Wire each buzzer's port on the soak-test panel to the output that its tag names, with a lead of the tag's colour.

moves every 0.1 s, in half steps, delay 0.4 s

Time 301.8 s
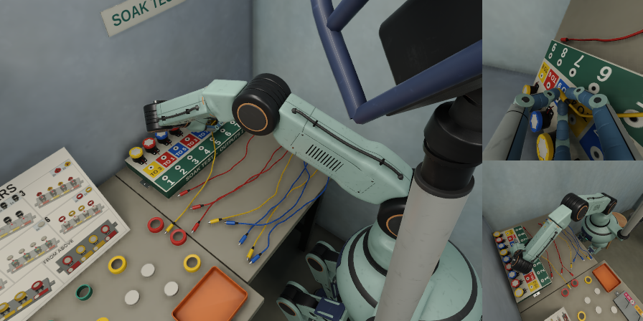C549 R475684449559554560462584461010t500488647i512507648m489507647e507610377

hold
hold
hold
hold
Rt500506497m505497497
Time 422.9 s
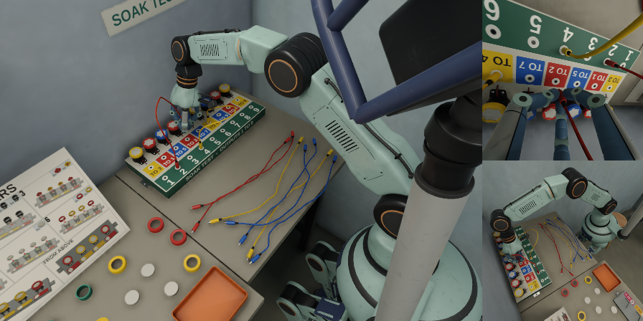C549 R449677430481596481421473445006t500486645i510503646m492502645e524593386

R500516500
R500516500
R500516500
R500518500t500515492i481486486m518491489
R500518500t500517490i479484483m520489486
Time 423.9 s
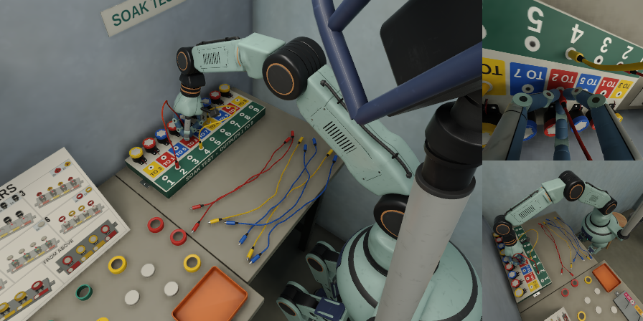C549 R449685430479595479421471446005t500487645i510503646m492502645e524596388

R499514497503500491500
R496516499506500483500
R496520499508500482500
R496524499507500486500
R499524497503500491500t500517491i475487482m525488482
hold
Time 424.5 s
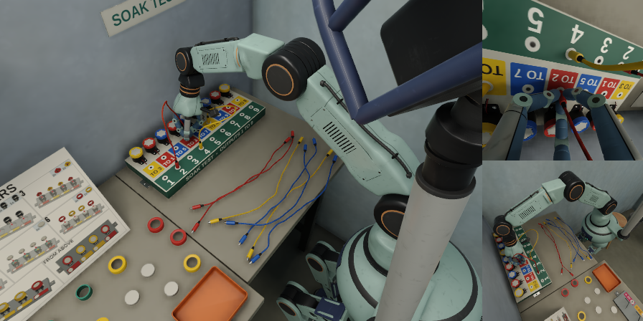C549 R449685430481596480421473445005t500487645i509503645m492502645e523597388

hold
hold
R500520500501500496500
R500520500502500494500
R498522499502500494500
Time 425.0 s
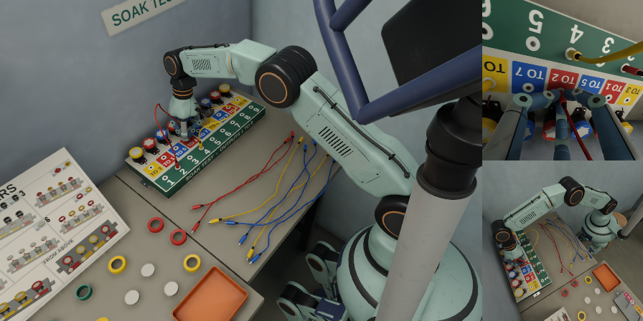C549 R449686430491598485419484444005t500487644i509504645m492502645e519600387

R498524499
R500524500499500496500
hold
hold
hold
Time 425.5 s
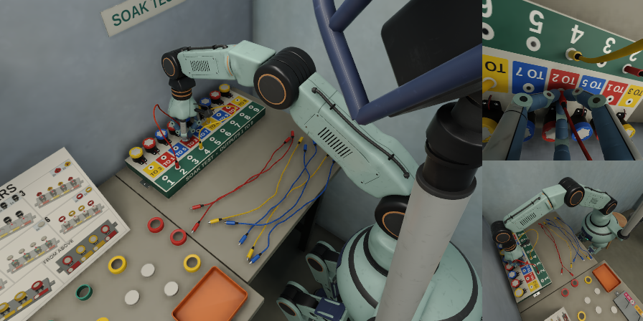C549 R449686430493599486418486444004t500487645i509505645m492502645e519601387

hold
R498516499
R498508499501500498500
R501502498500500500500
R501498498
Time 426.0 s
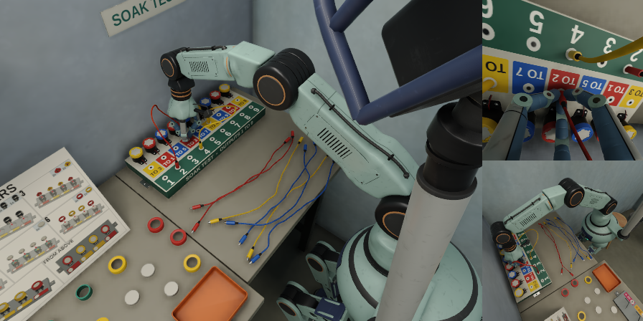C549 R449686430494599486418487444004t500487645i509505645m493502645e518601386

R500496500
Rt500515491i477489484m522490484
Rt500512494i481491489m518493489
Rt500514492i479490486m520492486
Rt500498498i495498496m504499496
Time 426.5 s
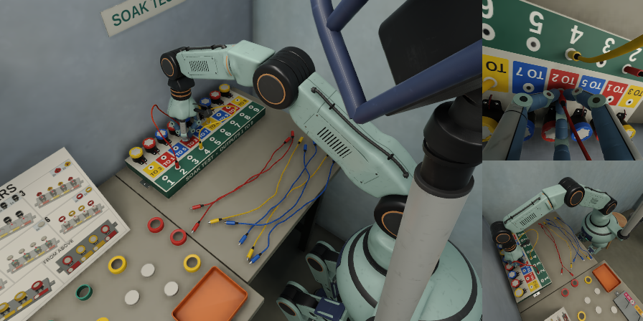C549 R449686430494599486418487444005t500487645i509504646m492502645e519600386

Rt500493498i506503500m494503500
Rt500493498
R500498500t500492498i505504500m494504500
Rt500492501i505504499m494503499
Rt500496502i506504499m494503499
Ri507504500m494503499
Rm493502500
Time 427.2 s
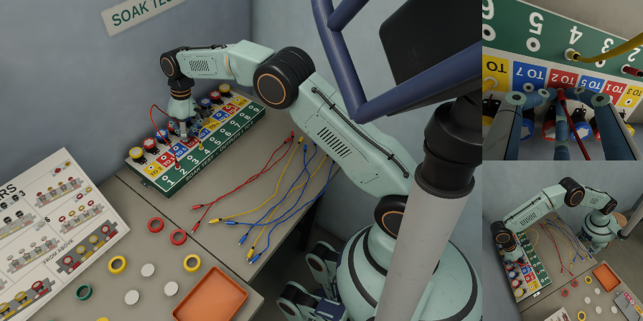C549 R449685430494599486418487444015t500480643i514506646m490504644e519600386

Rm491503501
Rm488504503
Rm486504505
Rm486504505
Rm485503505
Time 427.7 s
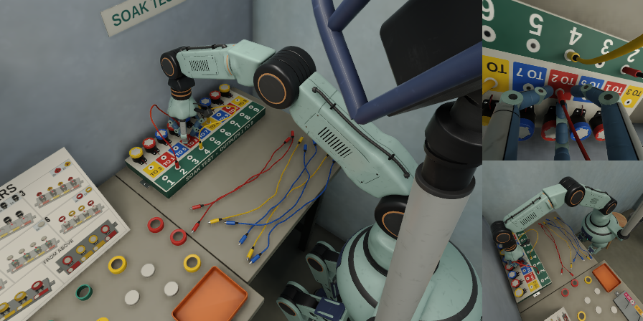C549 R449685429494599486418487444024t500475645i521511645m490504640e519600386

Rm485503505
hold
R497494503503502499500m485503504
R497484503508502496500m485503504
R499468502508500494500m485503504
R500452500510500495500m485504504
R503444497510500495500t500500501i500500501m494506502
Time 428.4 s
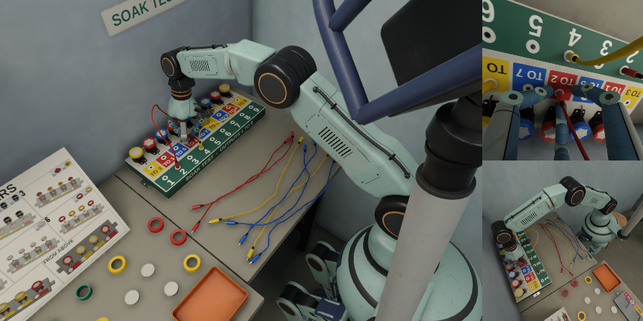C549 R449685429494599486418487444027t500475645i522512645m486505642e519600386

R504448493510500495500t500499501m503505500
R501460496510500495500i499500501m506503499
R501474498508500496500m506501500
R500488500m504500500
hold
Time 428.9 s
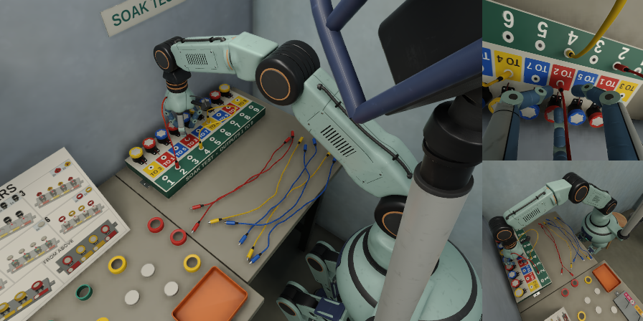C549 R449675429497600495418495443039t500475645i522512645m470510647e520594382

hold
R500500500
R501496498
R503492499
R502490501
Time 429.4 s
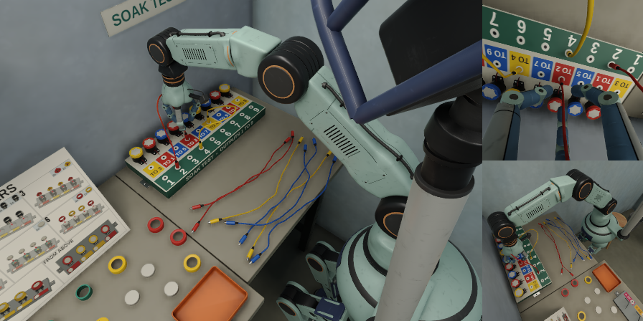C549 R450669429500600500418500443035t500474646i521512646m477513647e521591380

R500488500
R500488500
R501488498
R503488499
R501490498
R500490500
